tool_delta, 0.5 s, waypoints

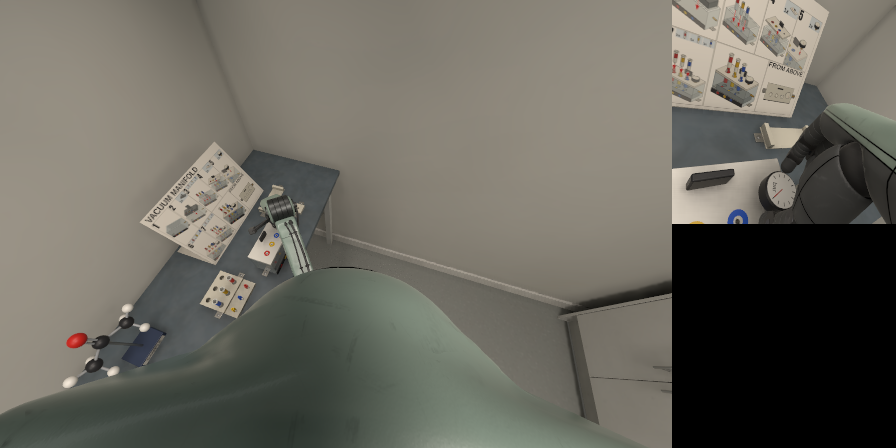R -235 748 465, 0 100 2, -49 -2 87, 31, tips 19 21 149, 19 91 150, 8 52 90, -13 49 80. Base. Camera 1749, 0 86 52, 100 0 0

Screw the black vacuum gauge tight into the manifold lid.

R502500500500502417500t500500500i500500500m500500500r500500500 B500500500
